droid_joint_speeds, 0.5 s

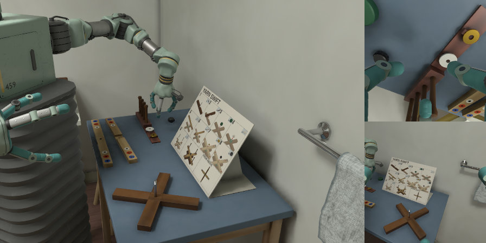R joints 14 29 27 134 -105 95 -119, 390 -199 1169, 43 90 -7, 82 -42 -39, 142, tips 0 -82 147, 71 41 147, -71 41 147. L joints 94 90 -119 105 -130 97 -88, 265 571 884, -22 13 -97, 22 -96 -18, 64, tips 0 41 146, 34 -20 146, -35 -20 146. Torso joints 419. Base. Camera 899 -699 1477, -35 84 -42, 92 39 2

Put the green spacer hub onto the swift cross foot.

[0.00, 0.00, 0.00, 0.00, 0.00, 0.00, 0.00, 0.00, 0.000, 0.000, 0.000, 0.000, 0.000, 0.000, 0.000, 0.000, 0.000, -0.23, -0.25, 0.05, -0.93, 0.87, -0.70, -0.58, 0.55, 0.000, 0.000, 0.000, 0.000, 0.000, 0.000, 0.000, 0.000, 0.000, 0.000, 0.000, 0.000, 0.000]
